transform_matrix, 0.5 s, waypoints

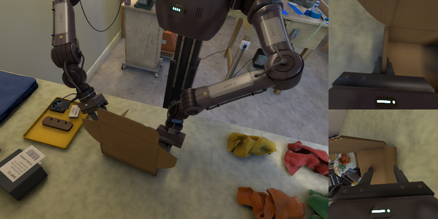R 511 -156 109, 19 63 -76, -2 -77 -64, 60. L 507 90 30, 54 -2 -84, -2 -100 1, 9. Base. Camera 897 148 741, -66 -15 -74, -34 93 12
right matrix: 0.981 -0.018 0.193 0.511 -0.137 -0.767 0.627 -0.156 0.137 -0.641 -0.755 0.109; gripper: 0.060
left matrix: 0.839 -0.017 0.544 0.507 -0.010 -1.000 -0.016 0.090 0.544 0.008 -0.839 0.030; gripper: 0.009
base: 0.000 0.000 0.000

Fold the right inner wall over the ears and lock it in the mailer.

right matrix: 0.939 -0.020 0.342 0.511 -0.152 -0.918 0.365 -0.127 0.307 -0.395 -0.866 0.092
left matrix: 0.838 -0.016 0.545 0.506 -0.011 -1.000 -0.013 0.092 0.545 0.005 -0.838 0.022; gripper: 0.000
